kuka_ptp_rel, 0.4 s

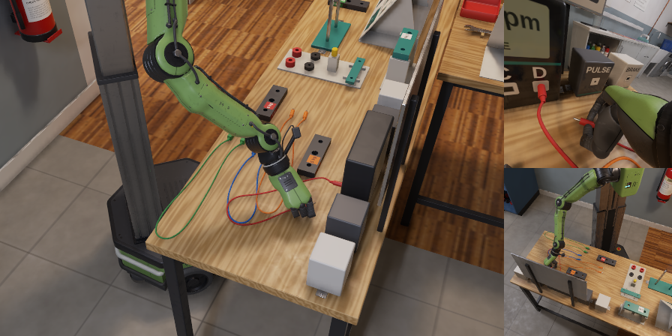R joints -25 45 67 -30 113, 262 -601 0, 29 4 -96, 12 -99 -1, 0, tips 18 35 106, 19 56 108, 7 44 65, -10 42 58. Torso joints 865. Base. Camera -129 -1412 1042, 21 67 -71, 95 -30 0

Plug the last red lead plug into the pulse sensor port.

PTP_REL {A1 -5.60, A2 4.74, A3 8.45, A4 -5.54, A5 6.77}
GRIP(0.6)
SET_thumb({thumb_x 0.0, thumb_y 2.1, thumb_z -1.0})
SET_index({index_x 0.6, index_y -1.1, index_z -0.4})
SET_middle({middle_x 0.0, middle_y 1.0, middle_z -0.9})
SET_ring({ring_x 0.0, ring_y 1.1, ring_z -2.3})
